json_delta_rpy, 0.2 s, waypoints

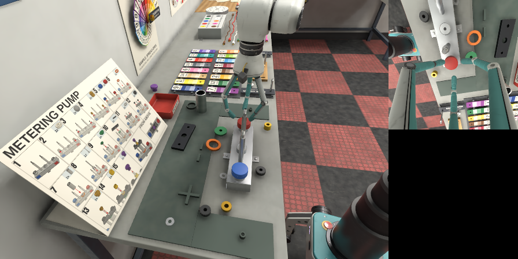R 488 -24 96, 2 1 -100, 86 -51 2, 50, tips 0 -31 199, 28 14 200, -26 18 199. Base. Camera 396 558 550, 31 -68 -66, -93 -36 -7

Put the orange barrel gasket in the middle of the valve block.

{"arm": {"position": {"x": 40.1, "y": -10.3, "z": 11.4}, "rotation": {"roll": 1.3, "pitch": -1.3, "yaw": -10.6}, "grip": 0.35, "thumb": {"thumb_x": 0.0, "thumb_y": -5.9, "thumb_z": -0.1}, "index": {"index_x": 4.4, "index_y": 4.3, "index_z": -0.1}, "middle": {"middle_x": -5.9, "middle_y": 1.4, "middle_z": -0.1}}, "base": {"forward": -0.2, "left": -0.2, "turn_left": 0.0}}
